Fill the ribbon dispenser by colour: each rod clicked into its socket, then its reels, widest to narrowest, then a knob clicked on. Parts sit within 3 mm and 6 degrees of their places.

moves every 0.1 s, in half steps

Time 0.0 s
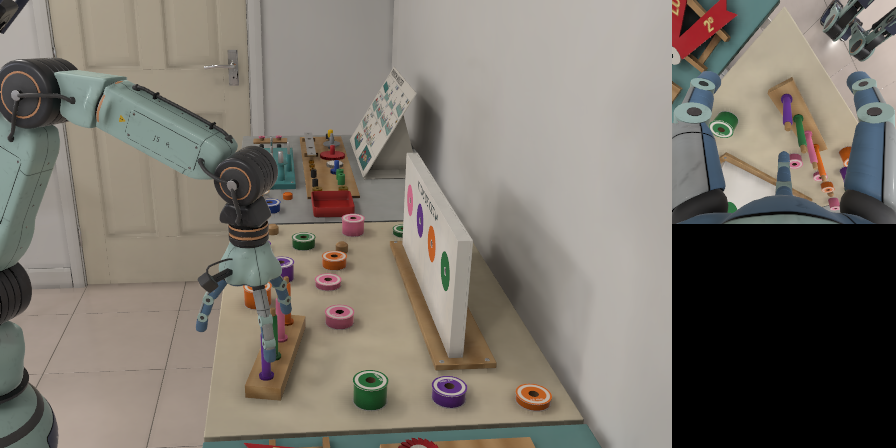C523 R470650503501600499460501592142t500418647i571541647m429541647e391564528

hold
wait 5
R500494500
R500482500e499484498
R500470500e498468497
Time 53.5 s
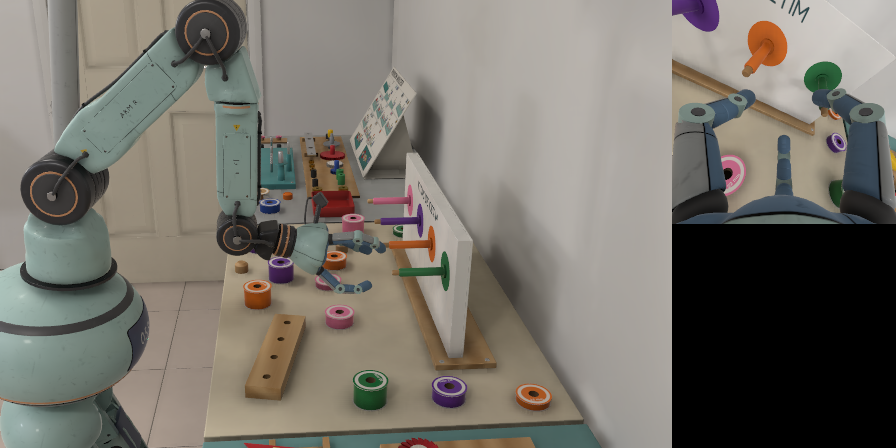C523 R517648562593534514513506401073t500455646i538522646m462522646e450540554

R431528596505490571500
R433534595502490570500
R436532596499490569500
R438530599496492571500
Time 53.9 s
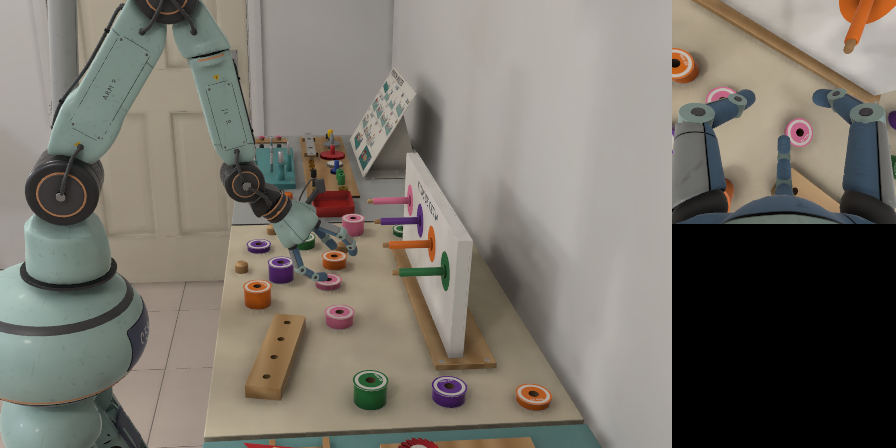C523 R501656583563575520514515402073t500455646i539522646m461522646e433528562

R436524600489496571500
R435518599482498568500
R428510599478500562500
R424508592477500553500
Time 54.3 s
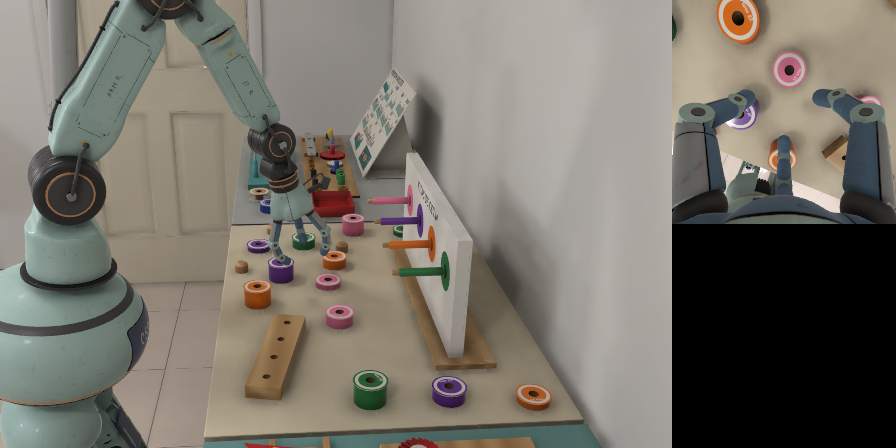C523 R485661604519598510509508401073t500455646i539522646m461522646e430528572

R441512564483502537500
R462522537491502523500
R482526516496500512500
R494522506
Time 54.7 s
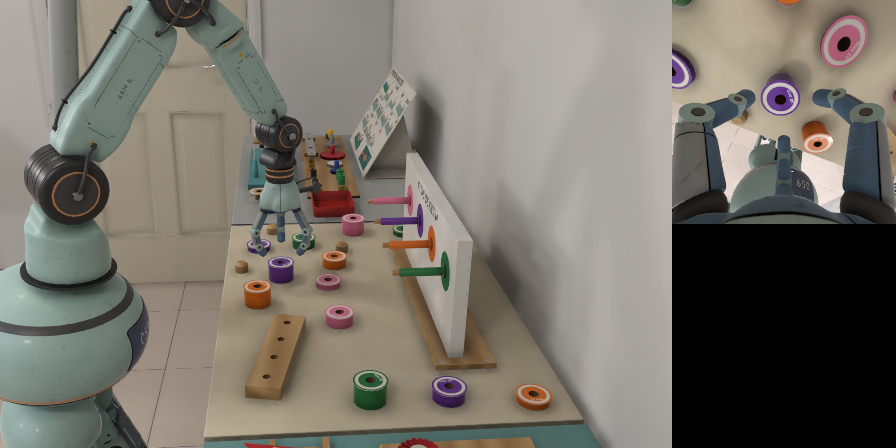C523 R474665613500600500508500400073t500455646i539522646m461522646e433533581

R501514502
hold
hold
hold
hold
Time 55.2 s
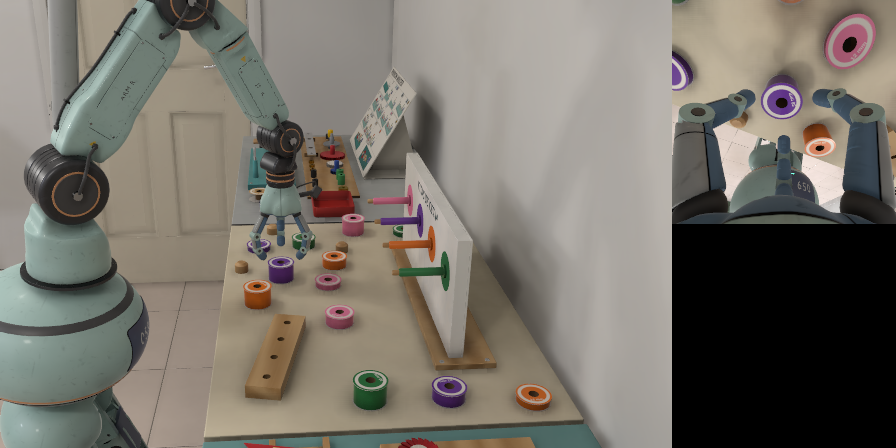C523 R474666613500600500508500400073t500455646i539522646m461522646e434534581

R499514503
R499530506
R499540506
R498544501
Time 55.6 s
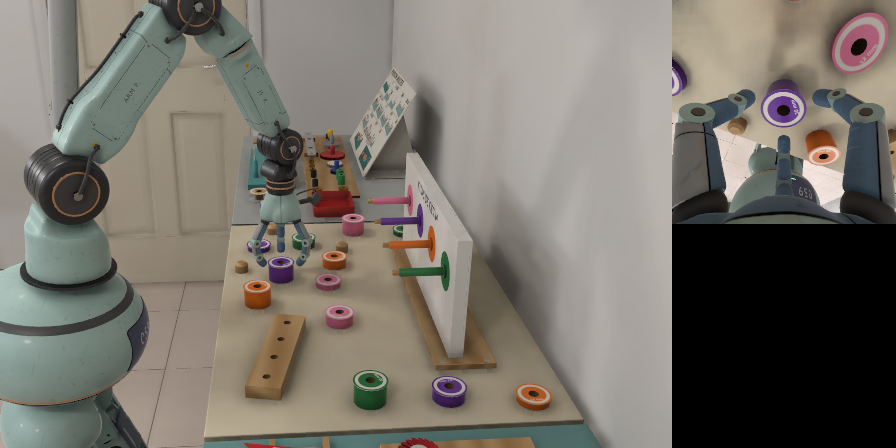C523 R474672614500600500508500400073t500455646i539522646m461522646e437537584

R498536501
R500524500
R500510500
hold
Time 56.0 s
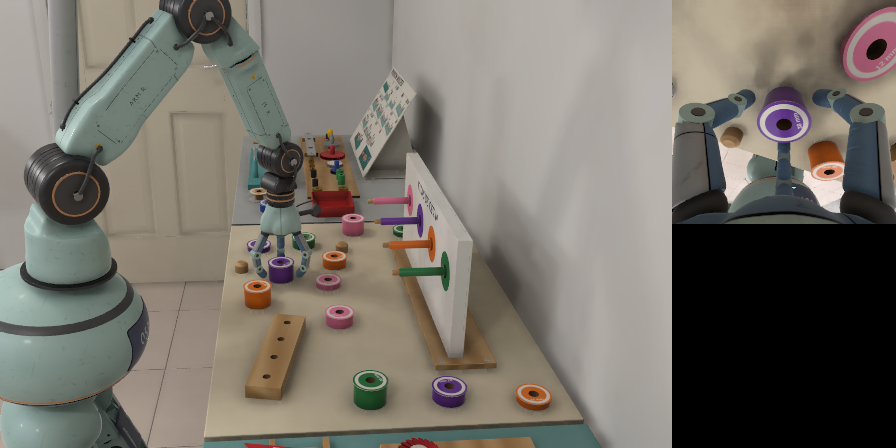C523 R474677614500600500508500400073t500455646i539522646m461522646e440540586

hold
R500500500
Rt500505500i496498500m504498500
hold
Rt500505500i496498500m504498500
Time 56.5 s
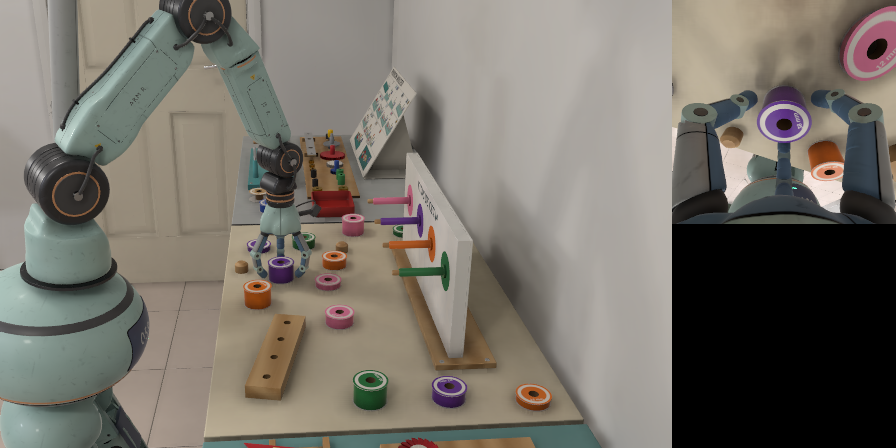C523 R474678614500600500508500400067t500459647i536521646m464521647e440540586

Rt500505500i496498500m504498500
Rt500505500i496498500m504497500
Rt500505500i496498500m504497500
Rt500505500i496498500m504497500
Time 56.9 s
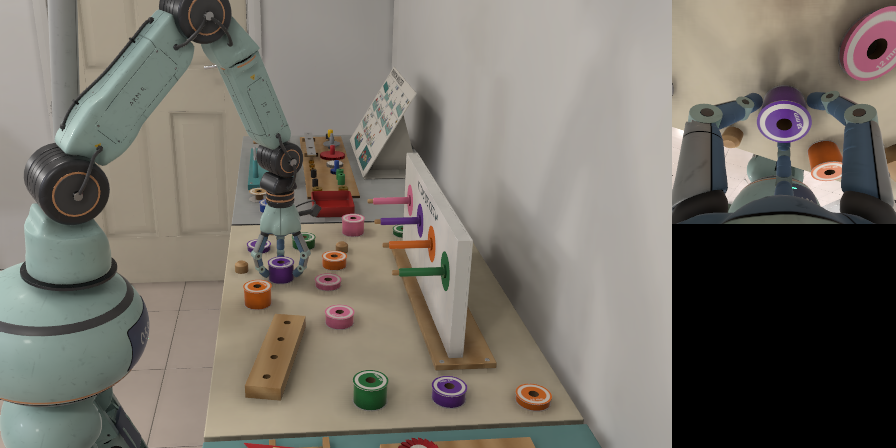C523 R474678614500600500508500400057t500465647i532519647m468518647e440540586

Rt500505500i496497500m504498500
Rt500501500i500499500m501500500
Rt500504498i494496498m506496498
Rt500509497i488493496m512493496
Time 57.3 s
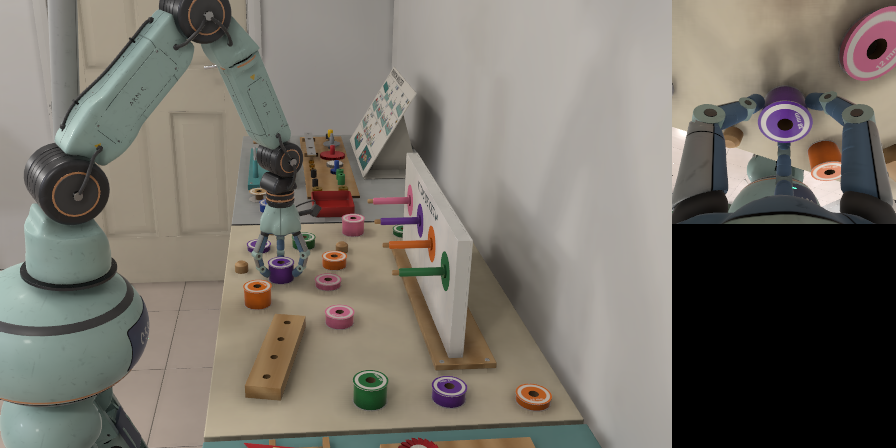C523 R474677614500600500508500400053t500467647i531518647m470518647e440540586

Rt500513496i484491494m516490494
Rm515491495
Ri485492495
hold
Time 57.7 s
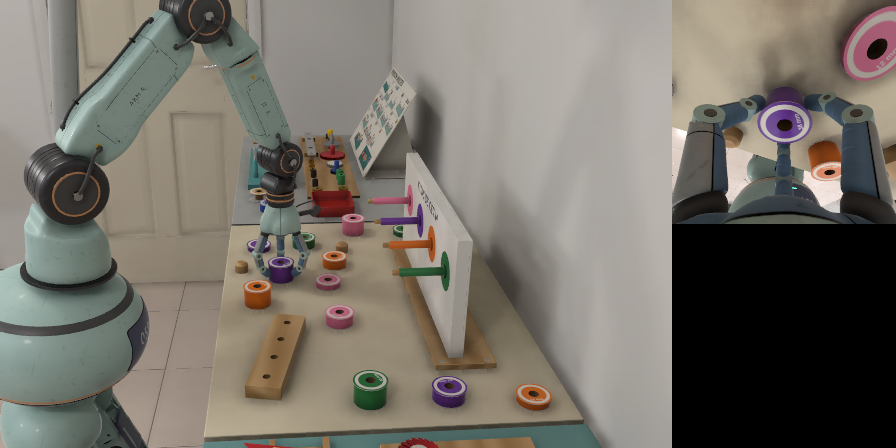C523 R474678614500600500508500400051t500468646i529517646m470517646e440540586

hold
R503488501501500497500
R506474501504500495500
R518472505516502485500
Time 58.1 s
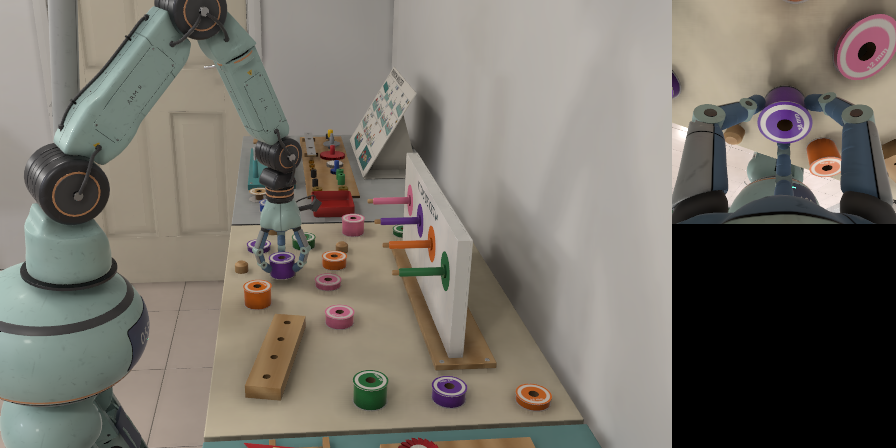C523 R475674614503600503508503400051t500468646i529517646m470517646e439538585

R531476508528504473500
R543476503531504459500
R547474499529502448500
R548472493524502442500
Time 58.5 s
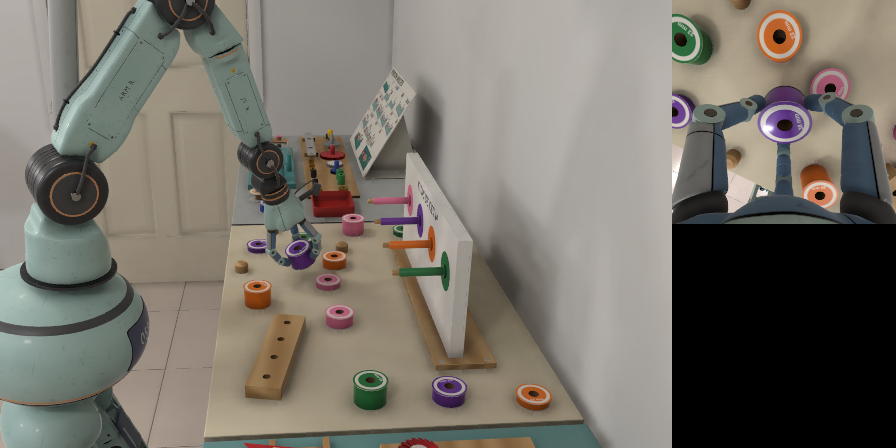C523 R485668616534591525510522403051t500468646i529517646m470517646e435533579

R549470483517506437500
R548470479508508435500
R546472480501508435500
R544472484494510435500
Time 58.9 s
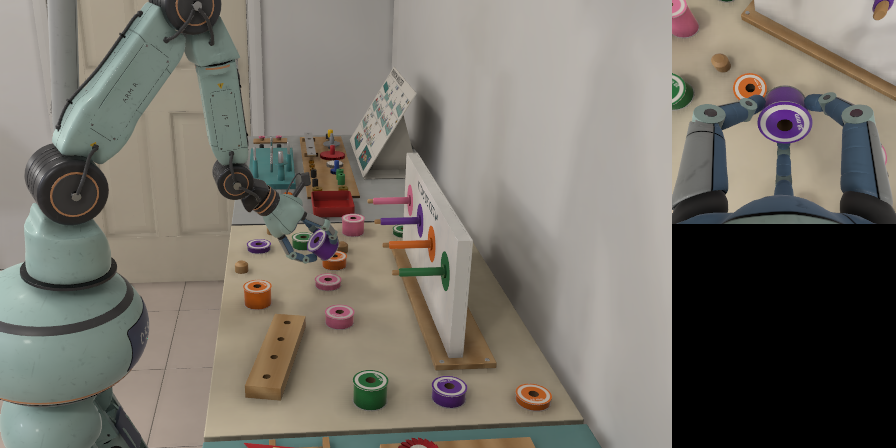C523 R497661612573563526516522404051t500468646i529517646m470517646e437535581

R542472485491512434500
R539470482489512435500
R536468482489514438500
R529466482489514443500
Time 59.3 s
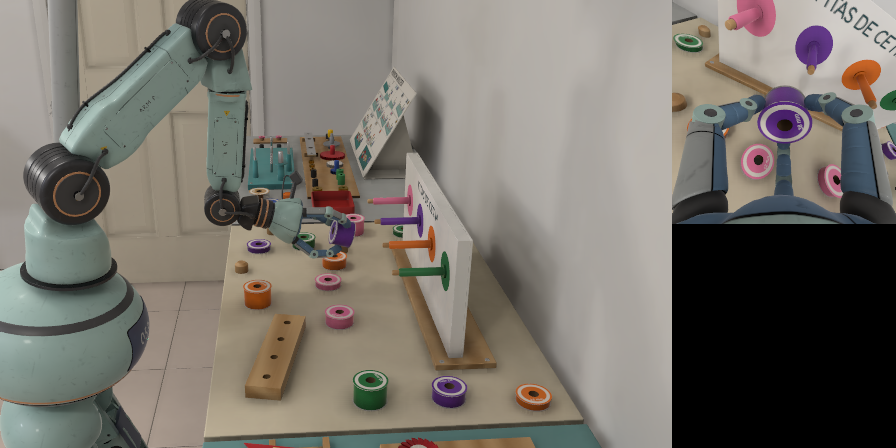C523 R506652607596525515513508401051t500468646i529517646m470517646e446548592

R521468484490512447500
R521476489491508460500
R525486494495506474500
R525492498
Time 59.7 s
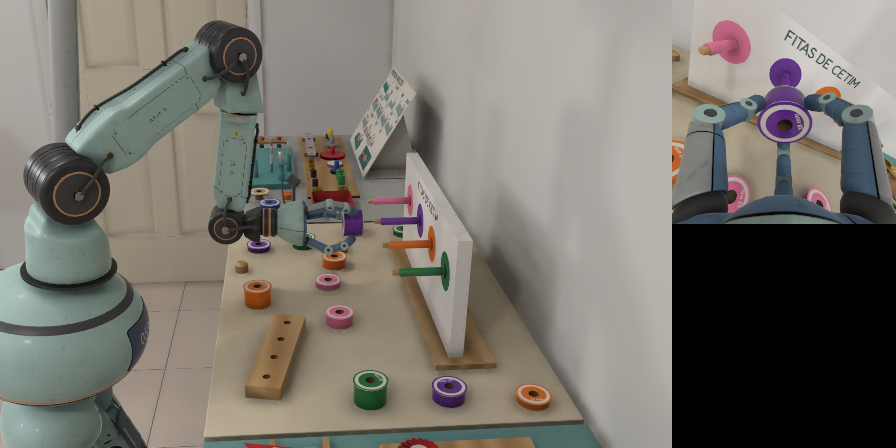C523 R511647605600501508508500400051t500468646i529517646m470517646e452559597

R522498500500500496500
hold
R503502501
Ri486491496m516492495
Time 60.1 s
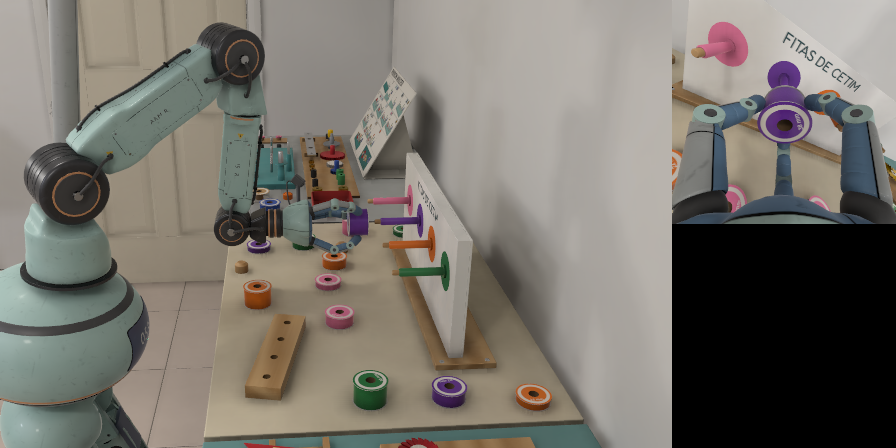C523 R513647605600500508508500400051t500468646i529517646m470517646e454560596

hold
hold
R514500503
R525502505
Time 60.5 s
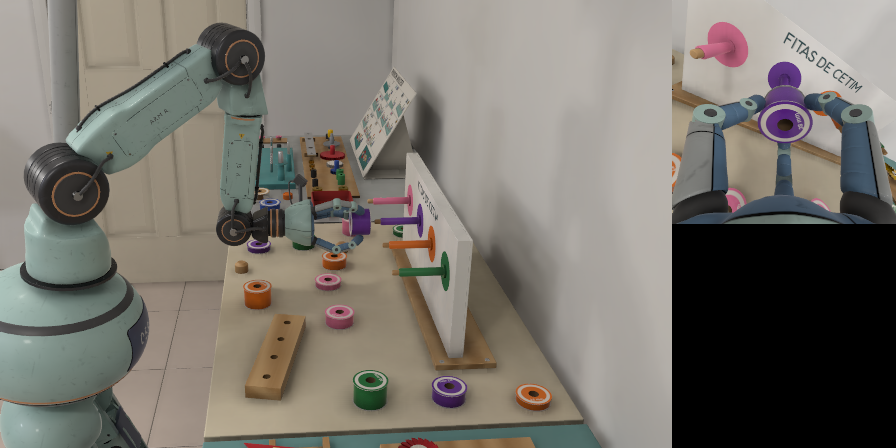C523 R515647605600500508508500400051t500468646i530517646m471517646e454560596

R531502504
R535500503
R540498503
R547500503
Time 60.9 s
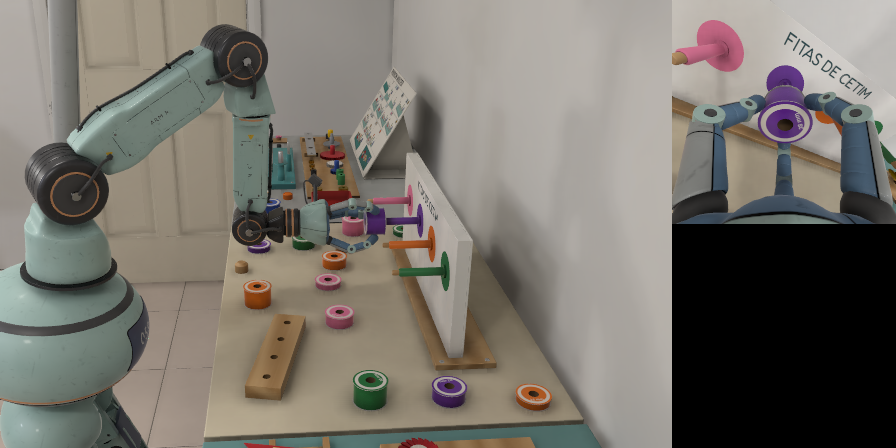C523 R523647606600500508508500400051t500468646i530517646m471517646e455561594

R560500504
R567500504
R562500503
R548500505
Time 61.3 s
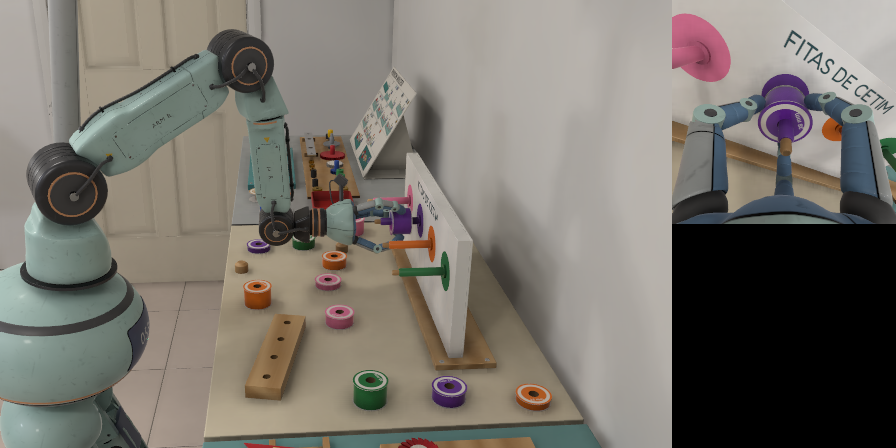C523 R536647607600500508508500400051t500468646i530517646m471517646e458562590

R533500503
R520500501
hold
hold
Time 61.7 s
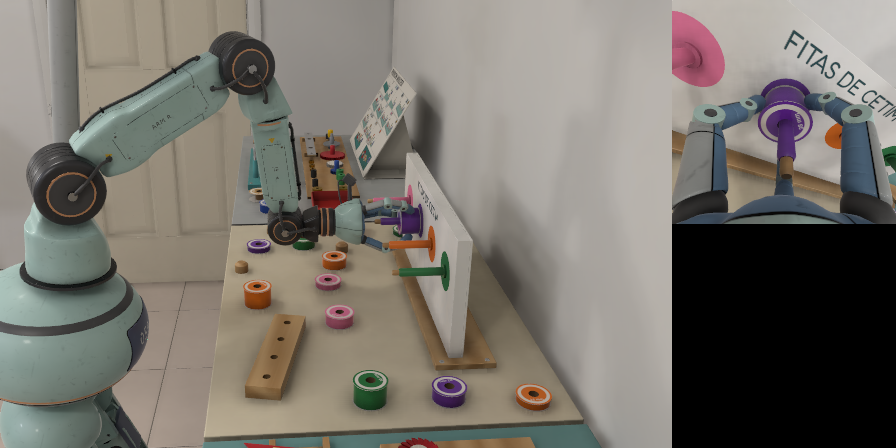C523 R540647607600500508508500400051t500468646i530517646m471517646e459563589

R504500500
hold
Rt500508497i488494496m511493496
R503500501t500503499i496498499m504498499
R500500500t500499500i501500500m499501500
Rt500497500i503502500m498502500
Rt500495500i504502500m496503500
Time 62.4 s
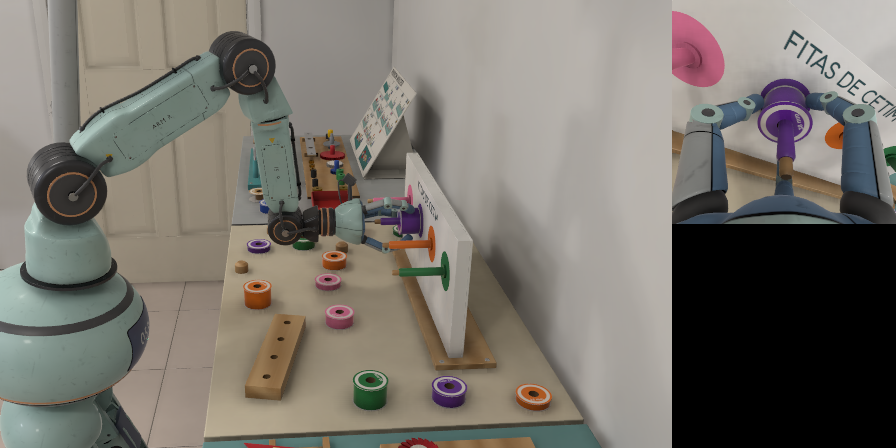C523 R540647607600500508508500400056t500465646i532518646m469518646e459563589

R498502501t500488500i510505500m491505500
R493502500t500491500i507504500m493504500
R477500498
R463496495i501501500
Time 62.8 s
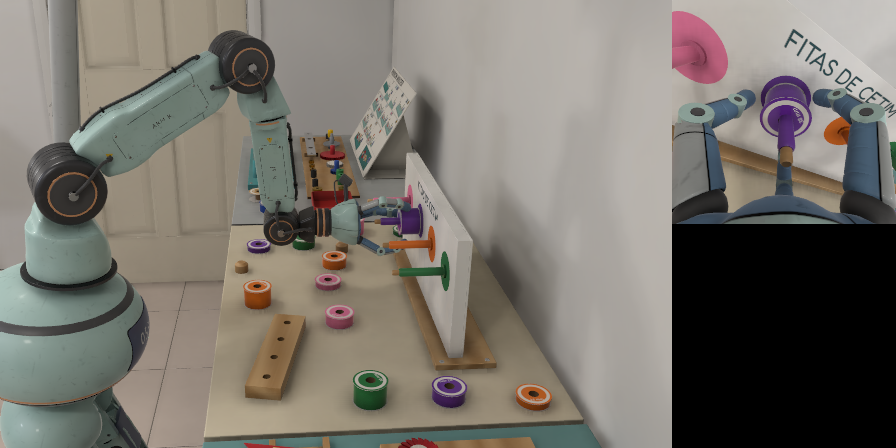C523 R536647607600500509509500400073t500456646i539522646m462523646e459563589

R460478485498502501500
R463454472497502502500
R472426445502504506500
R481412419508508509500
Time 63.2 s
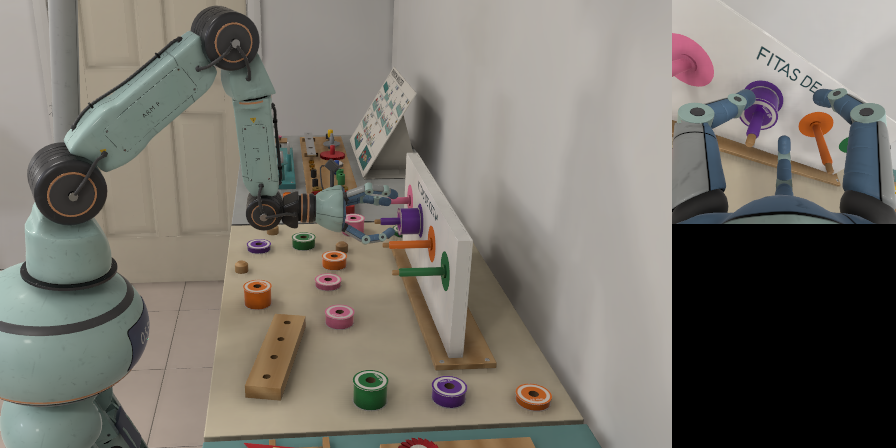C523 R529635598600504506506501400074t500455646i539522646m461523646e453551585

R490414399520514513500
R498428390530518517500
R506442380539524520500
R514454374547528522500
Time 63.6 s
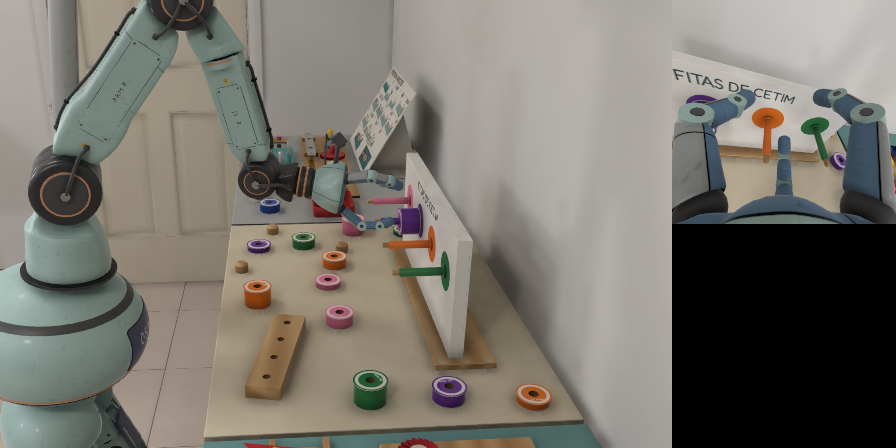C523 R530621573598517495490525404074t500455646i539523646m461523646e438532567

R524468378553530520500
R531478382556532524500
R539490387555534526500
R546496387553534528500
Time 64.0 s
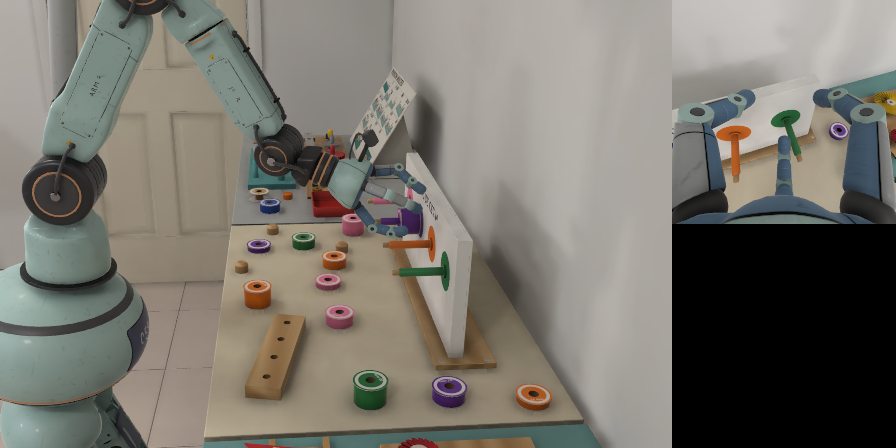C523 R537617547591539484462556426074t500455646i539523646m461523646e427525556

R557506385550530534500
R564514385545524540500
R562526393533512548500
R554536406518498550500
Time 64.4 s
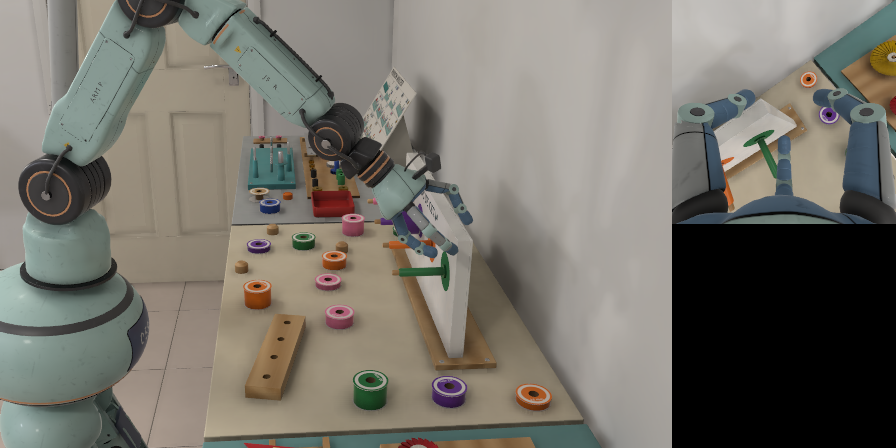C523 R550622523570570487435557450074t500455646i539523646m461523646e434529547

R542548421505482552500
R531558433496466553500
R520562449490456547500
R509564463487448542500
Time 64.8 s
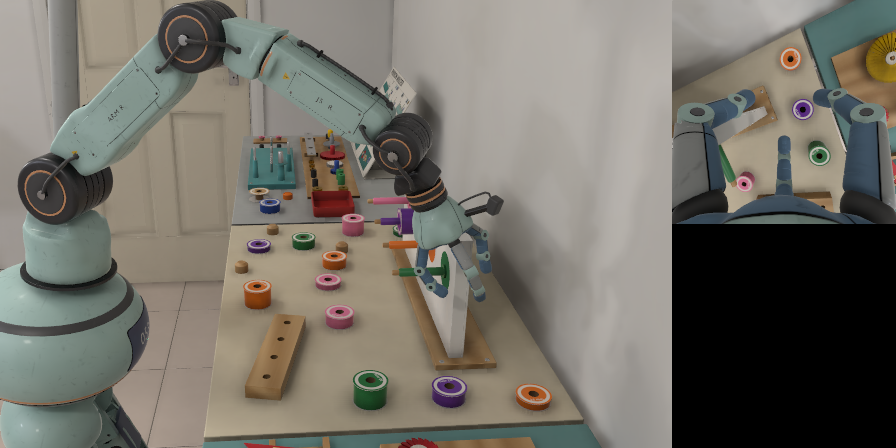C523 R556635509542591498434529430074t500455646i539523646m461523646e451544536

R500564471486444537500
R496564479487442535500
R491564487489442531500
R490564492490440528500
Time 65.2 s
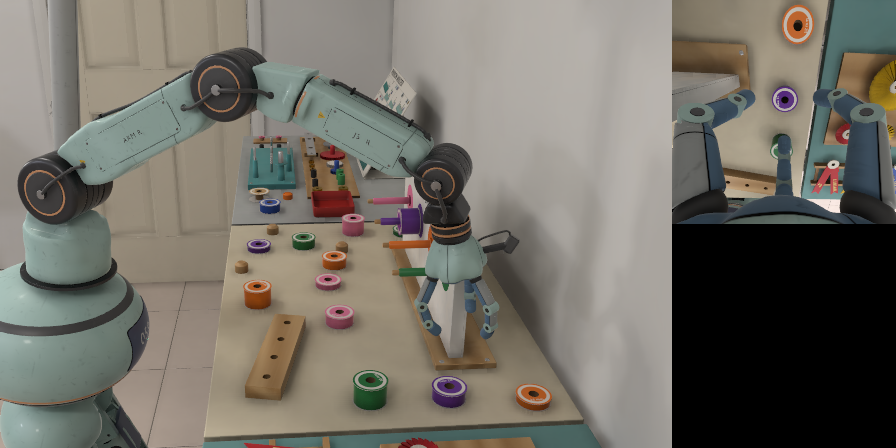C523 R554650505517598501467507406074t500455646i539523646m461523646e463561530

R488562496493440526500
R486560500494442523500
R489552502496456517500
R492544503498470511500
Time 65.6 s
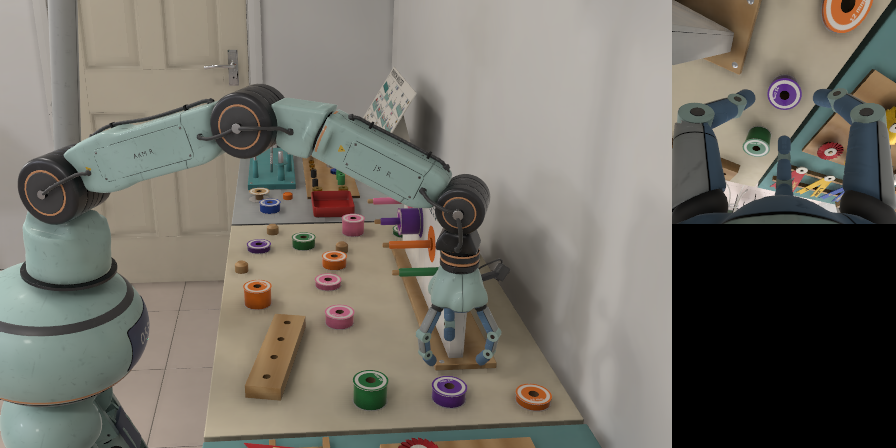C523 R551662505501600501503500400074t500455646i539523646m461523646e470574529

R497534502499484506500
R498526501
R500514500
hold
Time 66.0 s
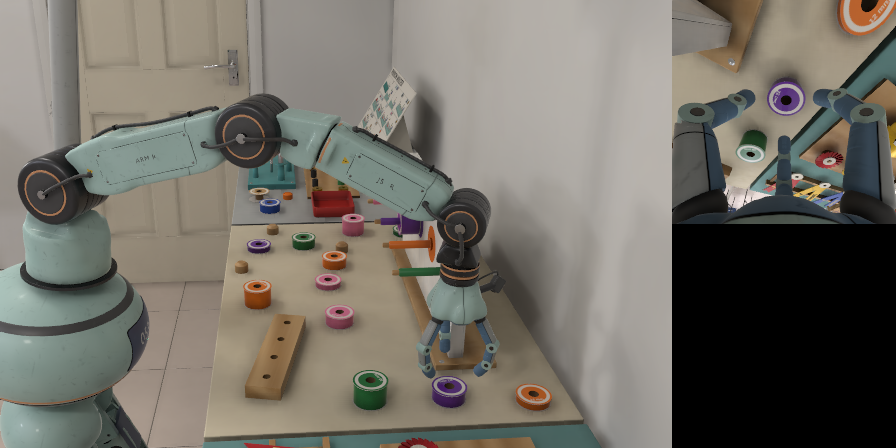C523 R551667505500600500508500400074t500455646i539523646m461523646e471578529

hold
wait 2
R499516498
R500534496
R500550496
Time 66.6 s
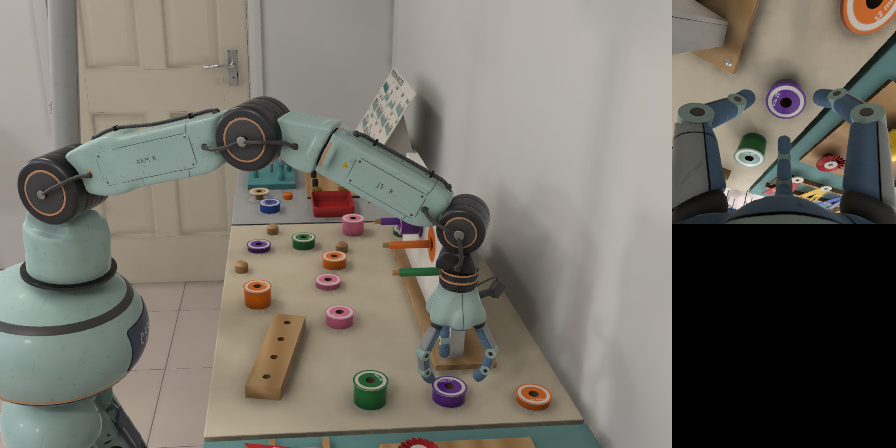C523 R550670505500600500508500400074t500455646i539523646m461523646e472580529

R500554496
R499544498
R500526500
R500512500
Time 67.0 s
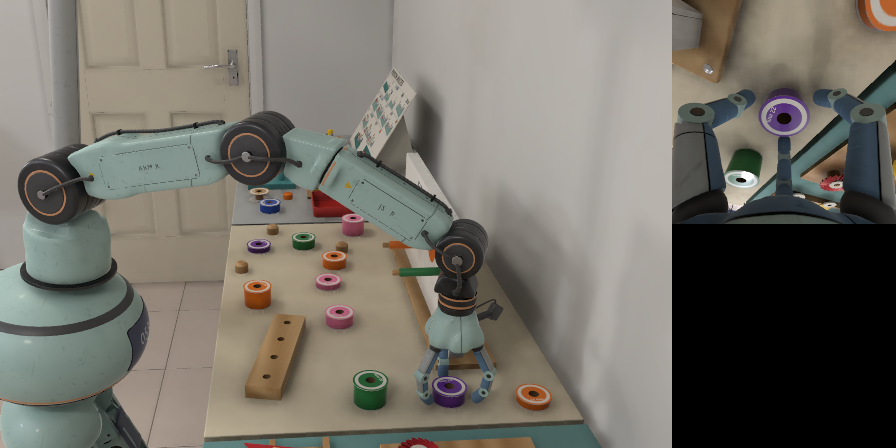C523 R550679504500600500508500400074t500455646i539523646m461523646e473585528

hold
hold
Rt500505500i496498500m504497500
hold
Rt500505500i496498500m504497500
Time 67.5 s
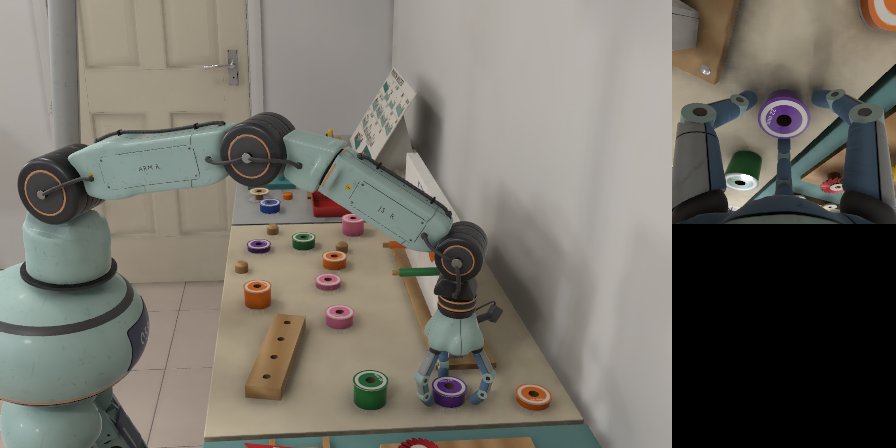C523 R550680504500600500508500400068t500459646i537521646m464521646e473585528

Rt500504500i496497500m504498500
Rt500504500i496497500m504498500
Rt500504500i496498500m504498500
Rt500504500i496498500m504498500
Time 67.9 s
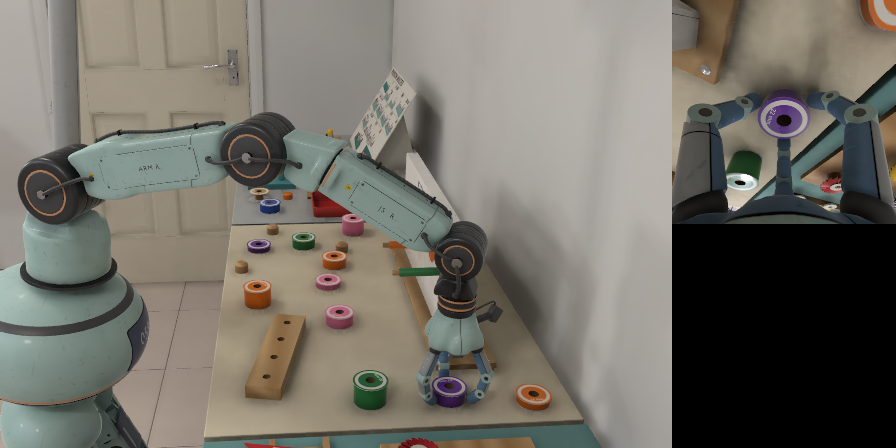C523 R550680504500600500508500400058t500464646i532518647m468519646e473585528

Rt500504500i496498500m504498500
Rt500504500i496498500m504498500
Rt500502499i496498499m503498499
Rt500506498i491494497m509495497
Rt500511497i485491495m515491495
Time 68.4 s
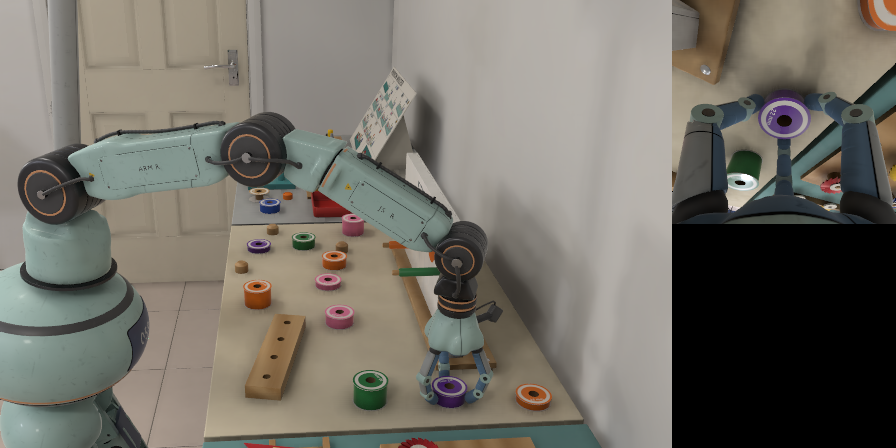C523 R550680504500600500508500400052t500466646i530517646m471517646e473585528

Rt500512497i485491495m515491495
hold
hold
R500486500500504500500i485492495
R498472501499512498500
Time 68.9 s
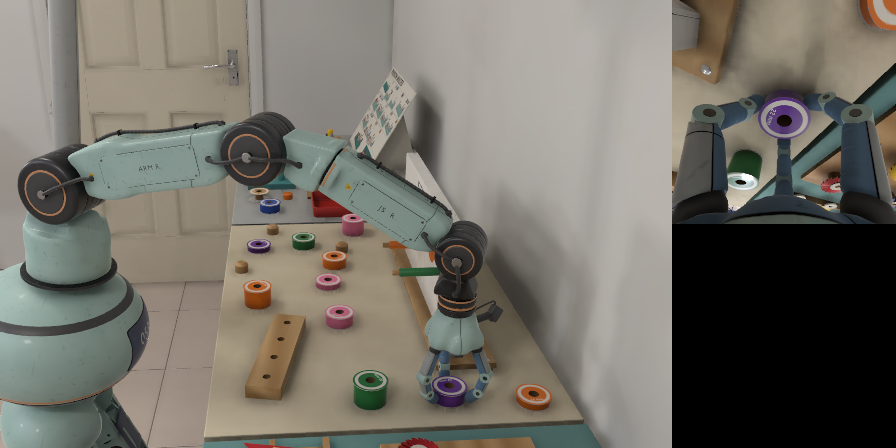C523 R550679504500600500507500400051t500467646i530517646m471517646e473585528

R492466505497530495500
R483466511496546491500
R473464517495556484500
R462466522494558480500
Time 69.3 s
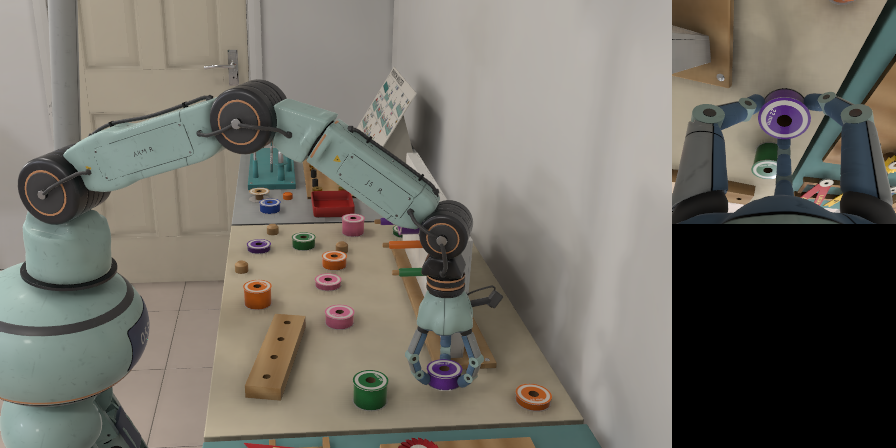C523 R547671506507600496476498403051t500467646i530517646m471517646e468570531

R447472529494546475500
R437480536493528474500
R427488549492504472500
R421494562492482472500
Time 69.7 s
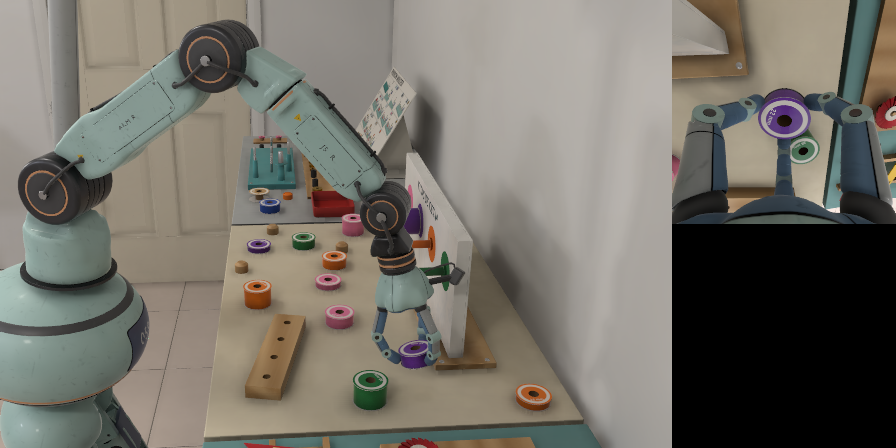C523 R535666514526596489456501410051t500467646i530517646m471517646e456549538

R423498573487462473500
R432500575482450476500
R443500574478442476500
R456500571476440477500
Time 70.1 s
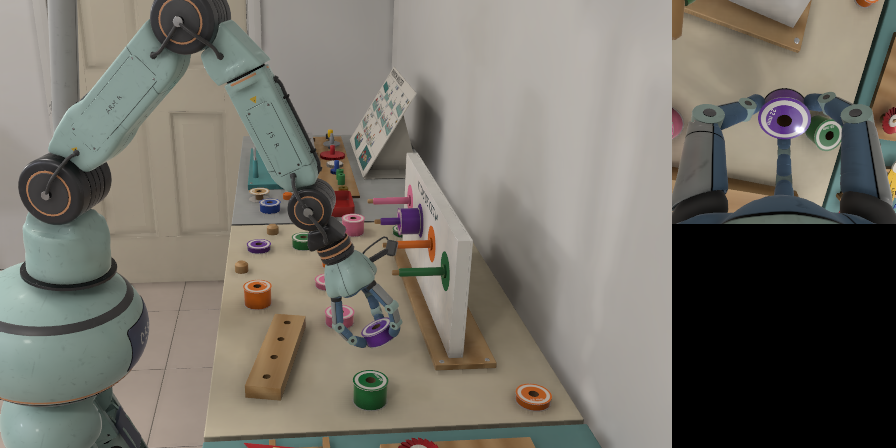C523 R521665529549587490489495401051t500467646i530517646m471517646e446537545

R465500575473442480500
R473498572473444480500
R478494573470444476500
R484490575468446473500
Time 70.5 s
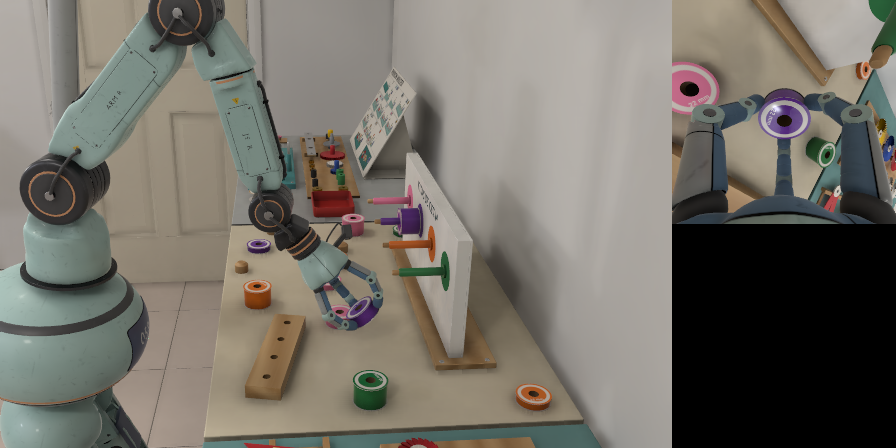C523 R514664546565576497528472408051t500467646i530517646m471517646e444535550

R490488580466450469500
R494486587467454467500
R500482595472464461500
R506476601482474457500
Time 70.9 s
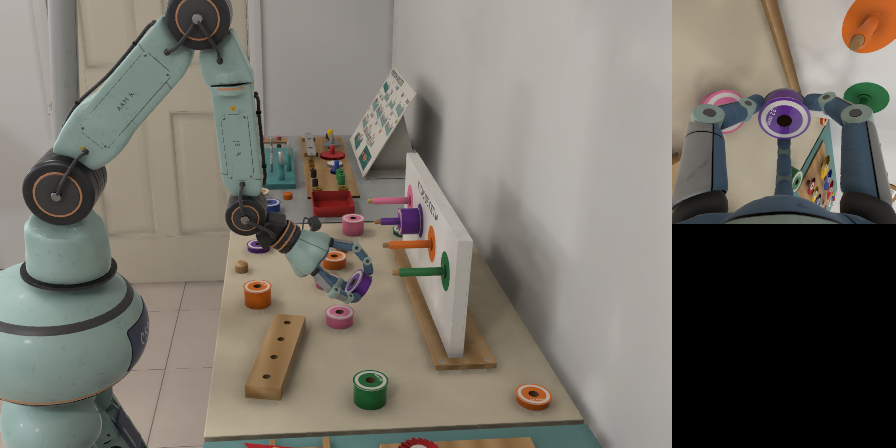C523 R513660565582557505544443431051t500467646i530517646m471517646e448539560

R506474601496488457500
R505474597513502458500
R501474590534510461500
R499474584551514465500
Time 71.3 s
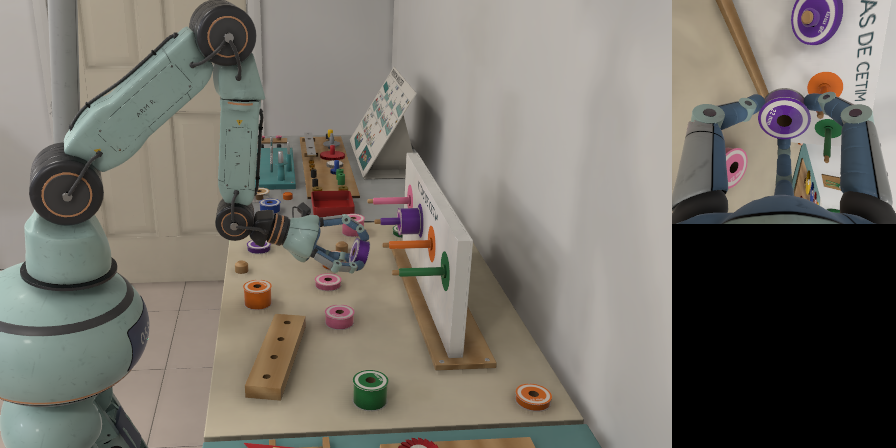C523 R514654586595529510527438426051t500467646i530517646m471517646e454549577

R494478573560514471500
R492482562563512476500
R493484552564510481500
R494486542560508485500
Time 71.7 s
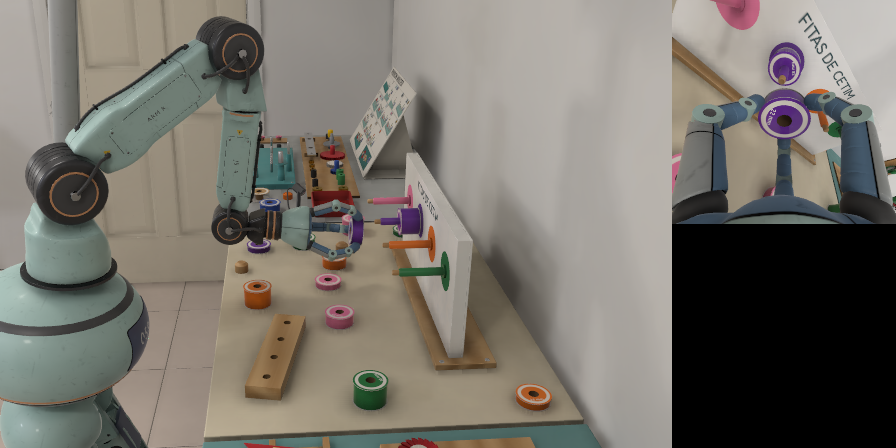C523 R512649600599508509511474404051t500467646i530517646m471517646e454557592

R502488529547504489500
R512492519532502494500
R518498510517502496500
R519500504
